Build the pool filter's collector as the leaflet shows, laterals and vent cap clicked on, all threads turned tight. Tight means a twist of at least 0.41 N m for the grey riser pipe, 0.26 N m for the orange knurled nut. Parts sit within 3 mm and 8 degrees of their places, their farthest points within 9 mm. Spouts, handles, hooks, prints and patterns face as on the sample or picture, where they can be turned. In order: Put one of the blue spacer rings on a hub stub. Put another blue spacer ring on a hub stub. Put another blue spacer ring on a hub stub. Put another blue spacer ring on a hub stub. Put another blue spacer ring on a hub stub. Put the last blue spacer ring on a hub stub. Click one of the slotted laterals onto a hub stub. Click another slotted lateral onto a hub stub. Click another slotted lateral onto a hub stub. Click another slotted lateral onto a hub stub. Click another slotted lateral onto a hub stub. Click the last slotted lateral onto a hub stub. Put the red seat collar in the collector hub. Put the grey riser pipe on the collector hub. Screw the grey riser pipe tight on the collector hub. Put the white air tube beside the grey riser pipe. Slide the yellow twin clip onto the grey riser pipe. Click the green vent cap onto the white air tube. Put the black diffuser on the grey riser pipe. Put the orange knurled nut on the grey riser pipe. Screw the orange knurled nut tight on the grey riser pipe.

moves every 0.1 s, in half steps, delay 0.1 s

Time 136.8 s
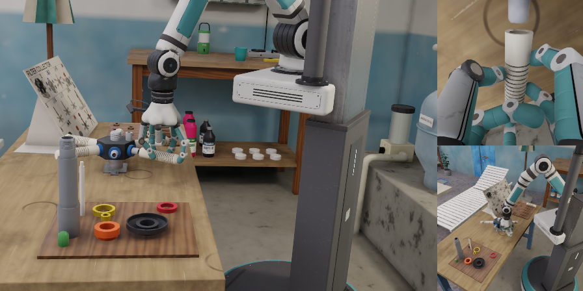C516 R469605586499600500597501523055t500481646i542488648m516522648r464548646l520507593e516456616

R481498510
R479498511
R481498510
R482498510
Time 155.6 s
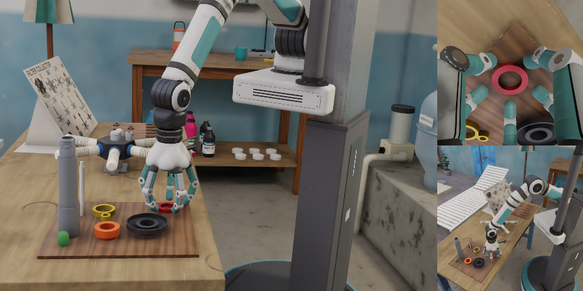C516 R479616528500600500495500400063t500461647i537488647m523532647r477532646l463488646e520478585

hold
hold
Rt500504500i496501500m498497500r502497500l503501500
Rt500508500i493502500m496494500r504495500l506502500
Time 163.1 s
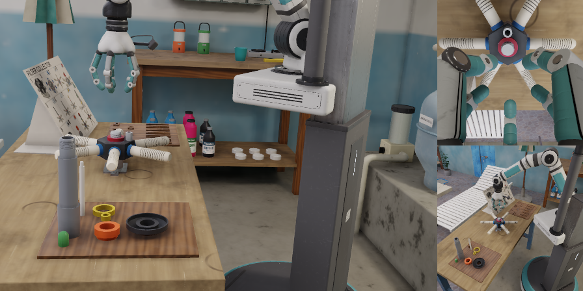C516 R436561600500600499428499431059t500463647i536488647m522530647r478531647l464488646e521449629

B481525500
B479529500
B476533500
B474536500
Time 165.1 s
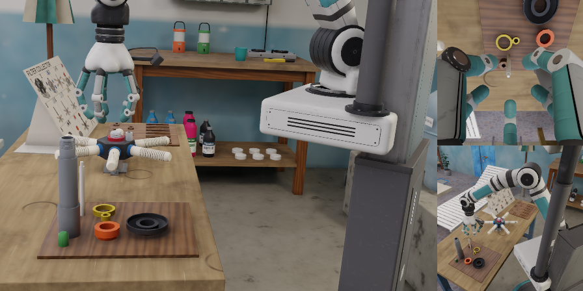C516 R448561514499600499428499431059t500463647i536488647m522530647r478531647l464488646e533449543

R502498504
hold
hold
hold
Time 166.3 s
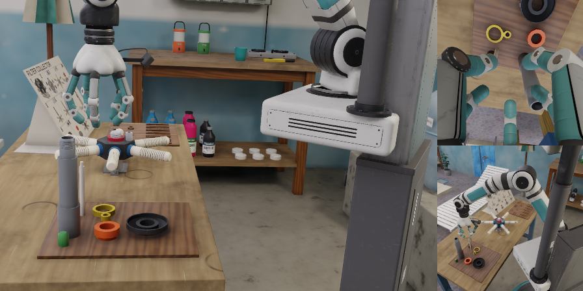C516 R444561505500600499449500414059t500463647i536488647m522530647r478531647l464488646e530451539

R462502443501430502500
R467500447500436500500
R473500455500446500500
R480498468498460501500
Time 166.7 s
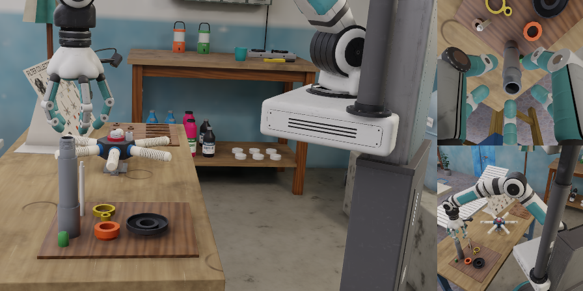C516 R435562494500600500497500400059t500463647i536488647m522530647r478531647l464488646e522459532

R489498479498474501500
R495498491500488500500
hold
R503498501
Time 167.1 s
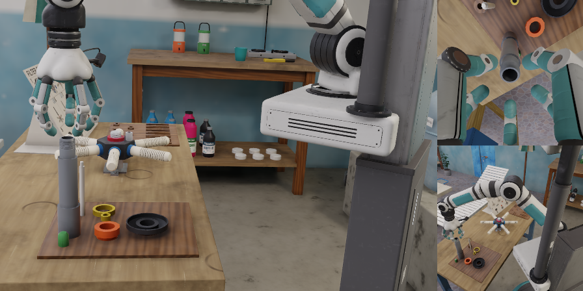C516 R433562489501600500514500401059t500463647i536488647m522530647r478531647l464488646e519463529

hold
R503500501
R503514501
R503530501
R503544501
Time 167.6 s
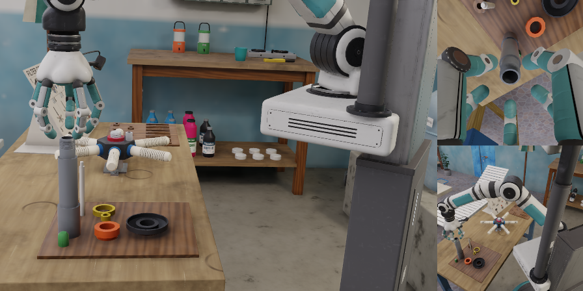C516 R433565489500600500513500401059t500463647i536488647m522530647r478531647l464488646e519463529

R503550501499500503500
R503552501
R503550501
R503538501
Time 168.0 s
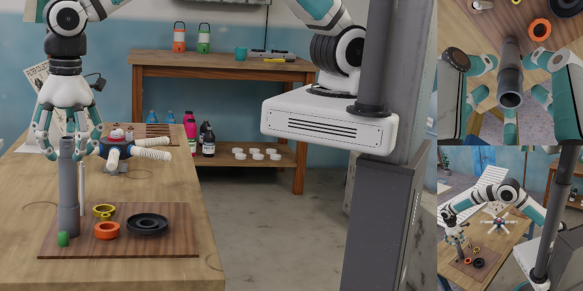C516 R433576489500600500513500401059t500463647i536488647m522530647r478531647l464488646e516467528

R503526501
R503510501
hold
hold
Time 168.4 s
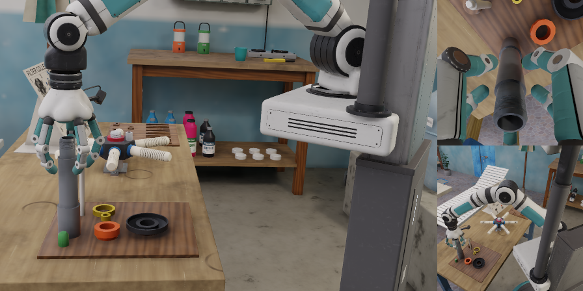C516 R433581489500600500513500401059t500463647i536488647m522530647r478531647l464488646e514469527

R503498501t500502500i498501500m498498500r501498500l501500500
Rt500505500i495502500m496495500r503495500l505501500
Rt500509500i492503500m495492500r505493500l508503500
Rt500510500i490503500m494491500r506491500l510503500
Rt500511500i489504500r507490500l511504500
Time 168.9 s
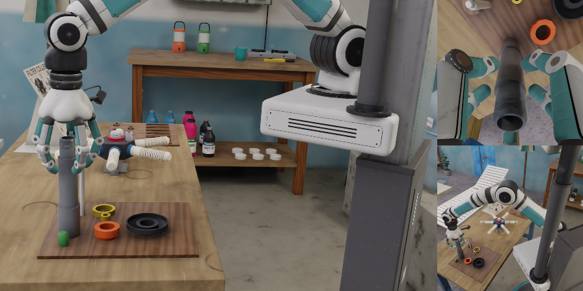C516 R433581489500600500513500401050t500467647i532490647m519526647r480527647l468489646e514469527

Rt500505500i495502500m496495499r504495500l505502500
Rt500503500i495502500m497496500r504495500l505502500
Rt500506497i492502496m495492496r505493496l507502497
Rt500516491i478507487m486481487r514481487l521507488
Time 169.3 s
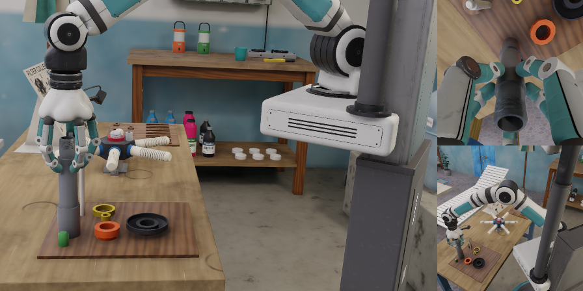C516 R433581489500600500513500401034t500475647i524492647m515520648r485520648l476492647e514469527

Rt500524486i468510478m480473478r520473478l530510479
R503492501t500522488i471509481m482476481r518476481l528509482
R503474501t500521488r518476481
R505456504m483475481
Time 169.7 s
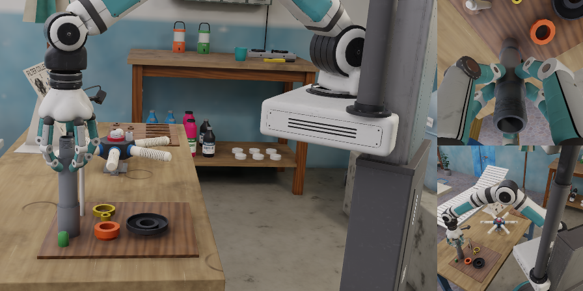C516 R433581489500600500513500401031t500477646i522493646m514519646r486519646l478493646e514469527

R521448525500494500500
R539452552500488500500
R557460576500484500500t500522487i471509481m482475481r518475480l528508482
R569468590500480500500
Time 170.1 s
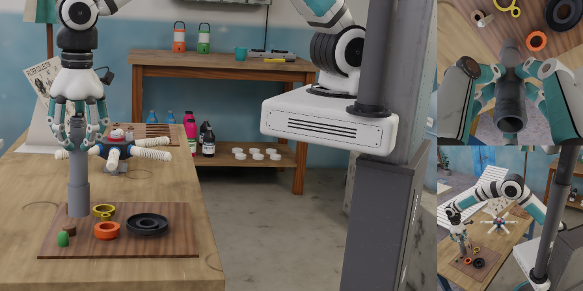C516 R438571497499600500519500402031t500477646i522493646m514519646r486519646l478493646e520461531

R575474596500478500500
R575476596502476499500
R573476597502476499500
R573476597502478499500
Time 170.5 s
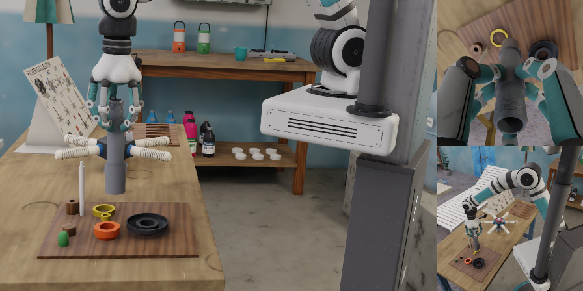C516 R454566517499600500535500407030t500477646i522493646m514519646r486518646l478493646e534448542

R570474601502478499500
R562474603502476499500i470508480m482474480r519475480
R541474610501476497500
R514472615501474497500
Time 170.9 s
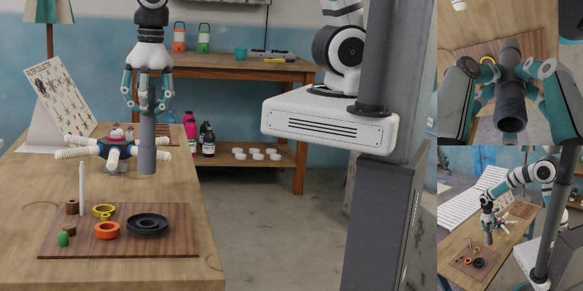C516 R467561539499600500551500414030t500477646i522493646m514519646r486518646l478493646e549440551

R480472613502474499500
R453474610502476499500
R436476605502478499500
R433476602501478502500
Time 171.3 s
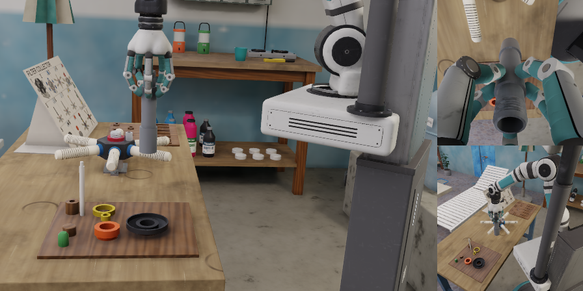C516 R462556563500600499566499425030t500477646i522493646m514519646r486518646l478493646e550440557

R433476602501478502500
R434476601503478501500
R437476598503478501500
R441478593501478502500
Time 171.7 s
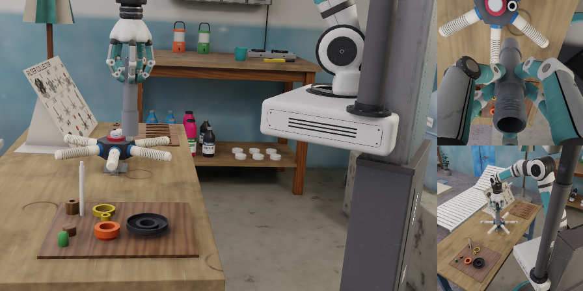C516 R445551588500600500579500439030t500477646i522493646m514519646r486518646l478493646e536447566

R449486582500482500500
R460496565500486500500
R475510538501492502500
R491518516
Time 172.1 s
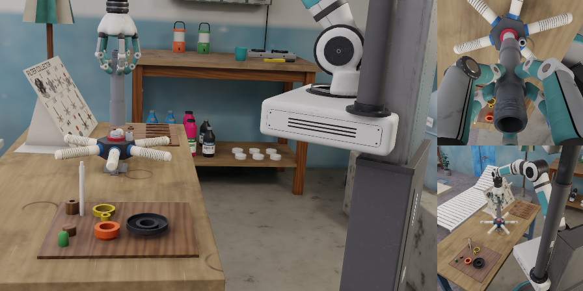C516 R436550601501600499585499448030t500477646i522493646m514519646r486518646l478493646e528452572

R500512504
hold
hold
hold
R504506500
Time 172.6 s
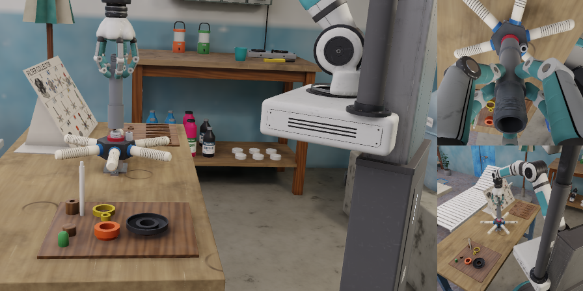C516 R435552603500600500585500448030t500477646i522493646m514519646r486518646l478493646e526454573

R504514500
R503518501
R503516501
R503512501500508500500
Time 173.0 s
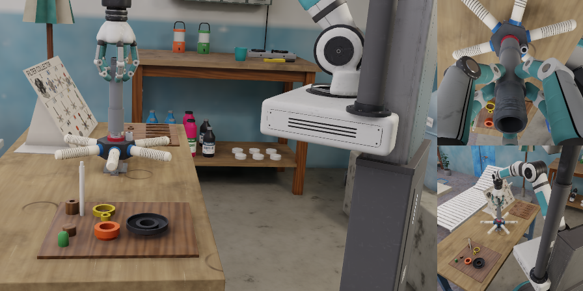C516 R435555602500600500585500448030t500477646i522493646m514519646r486518646l478493646e525454573

R503506501500524500500
R503502501501550502500
R503504501500576500500
R503504501500594500500
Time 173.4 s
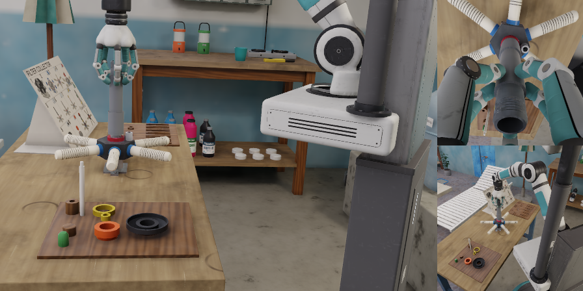C516 R435557602500600500574500432030t500477646i522493646m514519646r486519646l478493646e525455573

R503504501500604500500
R503504501500606500500
R503504501500606500500t500523487i470508480m483474480r518474479l529507482
R503504501500608500500
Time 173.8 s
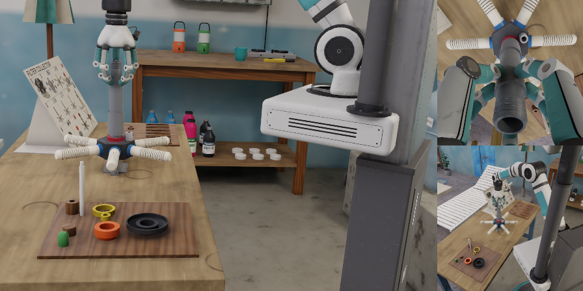C516 R435557602500600500509500400030t500477646i522493646m514519646r487519646l478493646e525455574

R503504501500608500500
R503504501498608501500
R503504501498608501500
R503504501500608500500
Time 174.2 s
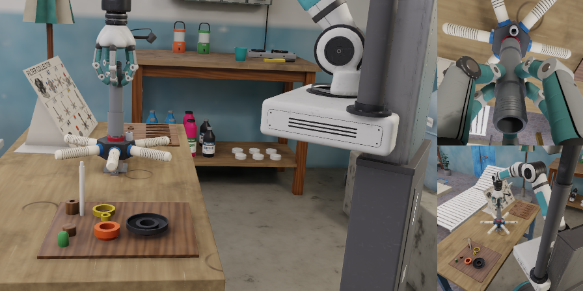C516 R435557602500600500435500424030t500477646i522492646m514518646r487518646l478493646e525455574

R503504501500608500500
R503504501500608500500
R503504501498608501500
R503504501498608501500
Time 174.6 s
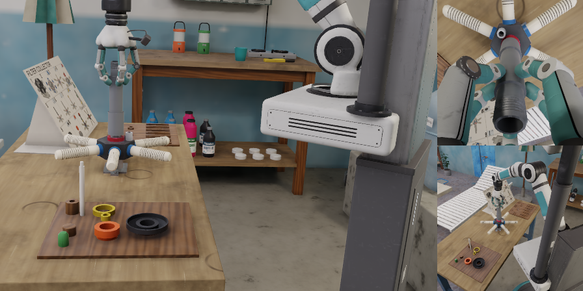C516 R435557602500600500400500494030t500477646i522492646m514518646r487518646l478493646e525455573

R503504501500608500500
R503504501500606500500
R503504501500606500500
R503504501501608502500i470509480r517474480l529506482
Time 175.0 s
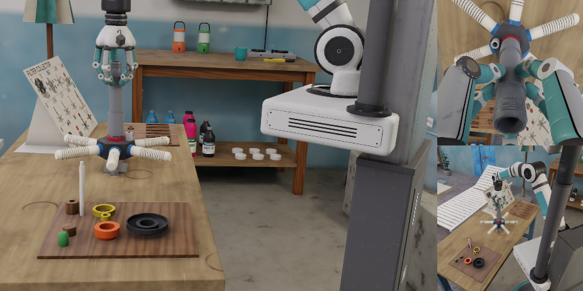C516 R435557602500600500426500567030t500477646i522492646m514518646r487518646l478493646e525455574

R503504501501608502500
R503504501500602500500
R503504501500576500500
R503504501500550500500
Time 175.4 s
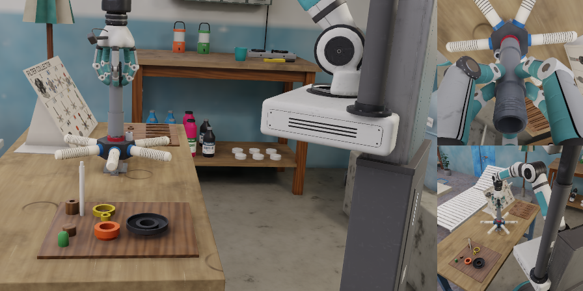C516 R435557602500600500494500600030t500477646i522493646m514518646r486518646l478492646e525455574

R503504501500538500500
R503504501501534502500
R503504501501534502500
R503504501500536500500
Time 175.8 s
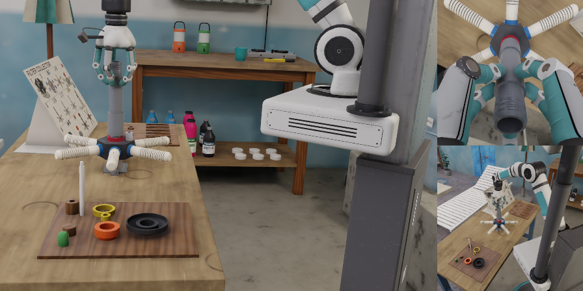C516 R435557602500600500526500596030t500477646i522493646m514518646r486518646l478492646e525455574

R503504501500558500500
R503504501500586500500
R503504501500584500500
R503504501500558500500
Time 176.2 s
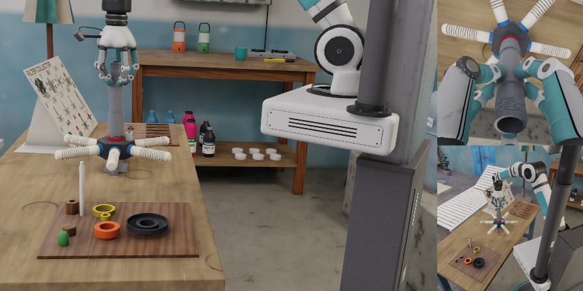C516 R435558602500600500565500576030t500477646i522493646m514518646r486518646l478492646e525455574

R503504501500542500500
R503504501500536500500
R503504501500536500500
R503504501500536500500
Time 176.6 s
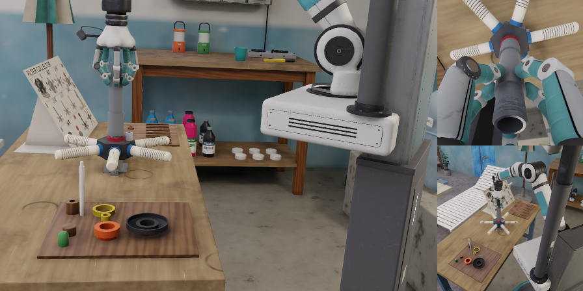C516 R435558602500600500588500548030t500477646i522493646m514518646r486518646l478492646e525455574

R503504501500542500500
R503504501500556500500
R503504501500560500500
R503504501500548500500
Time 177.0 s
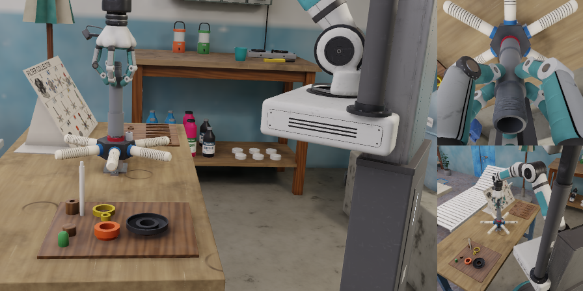C516 R435558602500600500599500516030t500477646i522493646m514518646r486518646l478492646e525455574

R503504501500530500500
R503504501500514500500
hold
Rt500523486i469508480m483475481r518475480
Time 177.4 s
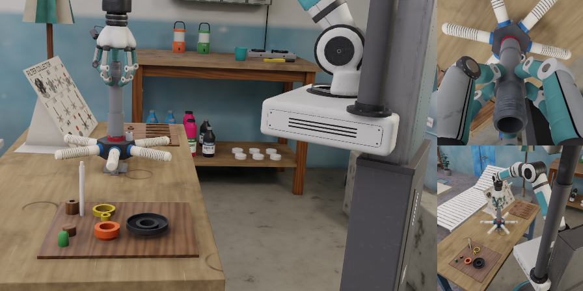C516 R435558602499600500600500492030t500477646i522493646m514518646r486518646l478492646e525455574

hold
R503498501
hold
hold
hold
R503496501
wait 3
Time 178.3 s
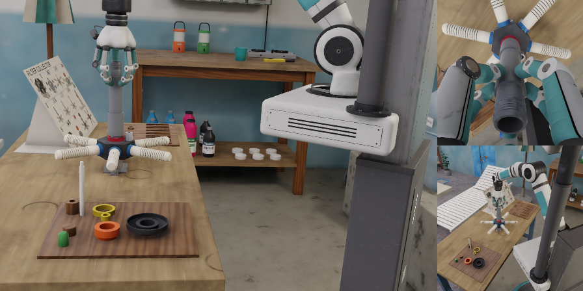C516 R435558602500600500600500492030t500477646i522493646m514518646r486518646l478492646e525455573

R503502501t500518491i476506486m487480487r514481487l522505488
R503504501500498500500t500506497i491502496m495493496r505493496l508502496
Rt500499500i500500501m500500501r500500501l500500501
Ri501500500m501500500r500501500l499500500
R503504501500498500500m501500500
R503504501500494500500t500500499i500500499m500500499r500500499l500500499
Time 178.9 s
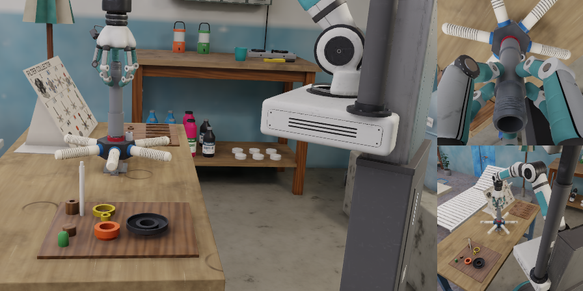C516 R435557602500600500600500492034t500475646i524492647m515520647r485520647l476492646e525455574

R503504501500478500500t500497499i502499499m502502499r499502499l498499499
R503502501500460500500t500492500i507497500m505506500r496506500l493498500
R503498501500432500500t500491501i509496500m506507500r495508500l491497501
R503494501500408500500t500495501i506498501l494498501
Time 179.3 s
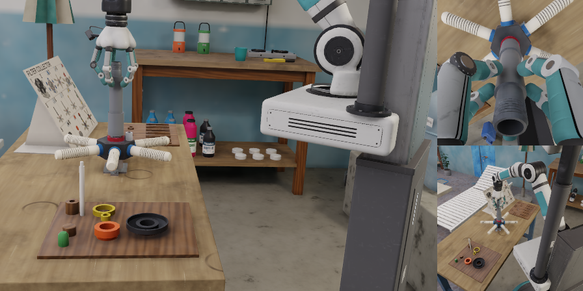C516 R435558602500600500599500515043t500470646i528491646m517524646r483523646l473491646e525455574

R503494501500398500500m501502500r498503500
R503496501500396500500
R503498501500394500500i499500500
R503498501500394500500
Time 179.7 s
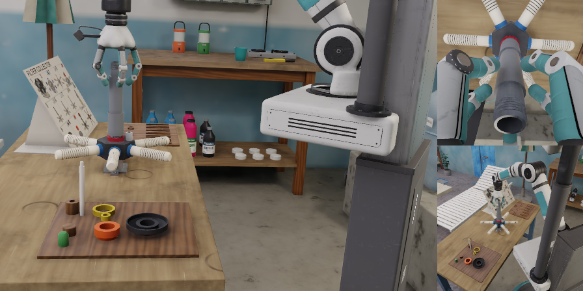C516 R435557602500600500561500579051t500467647i532490647m520527646r480527646l469489646e525455574

R503498501500394500500
R503498501500394500500
R503500501500394500500
R503498501500394500500
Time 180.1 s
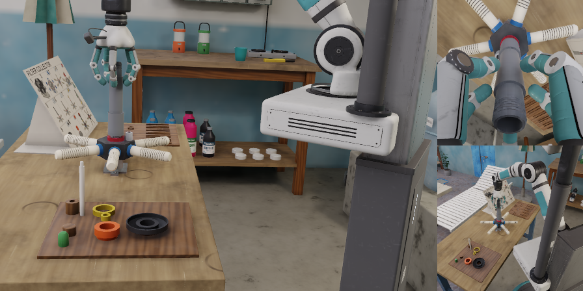C516 R435557602500600500486500599051t500467647i532490647m520527646r480527646l469489646e525455574

R503498501500394500500
R503498501500394500500
R503498501500394500500
R503498501500394500500
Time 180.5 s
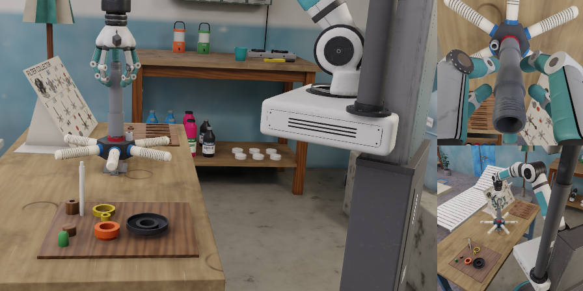C516 R435558602500600500419500559051t500467647i532490647m520527646r480527646l469489646e525455574

R503498501500394500500
R504498500500394500500
R504498500500394500500
R503498501500394500500
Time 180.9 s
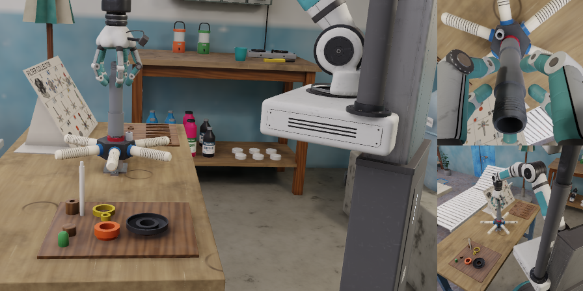C516 R435558602500600500401500484051t500467647i532490647m520527646r480527646l469489646e525455573

R503498501500394500500
R503498501500394500500
R503498501500394500500
R503498501500394500500
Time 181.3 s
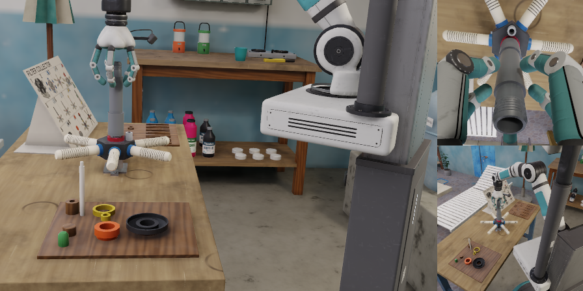C516 R435558602500600500443500418051t500467647i532490647m520527646r480527646l469489646e525455574

R503498501500394500500
R503498501500394500500
R503498501500394500500
R503498501500396500500
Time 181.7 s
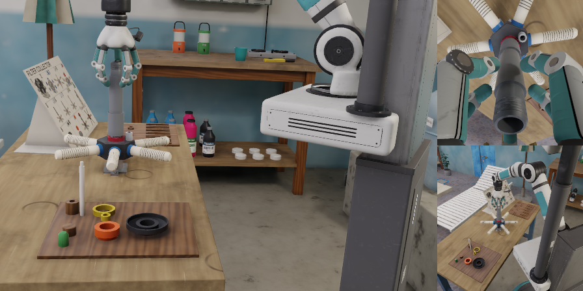C516 R435558602500600500519500402051t500467647i532490647m520527646r480527646l469489646e525455574

R503498501501404502500
R503498501499414503500
R503496501500434500500
R504496503500454500500
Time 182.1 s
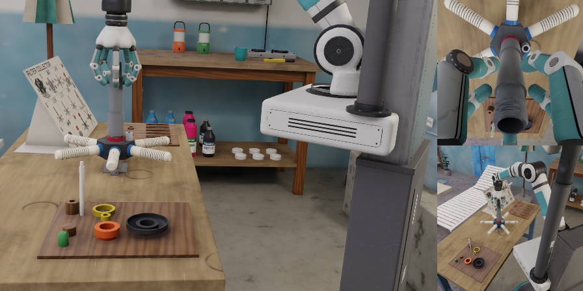C516 R435558602500600500576500436051t500467647i532490647m520527646r480527646l469489646e525455573

R503498501500474500500
hold
hold
Rt500501500
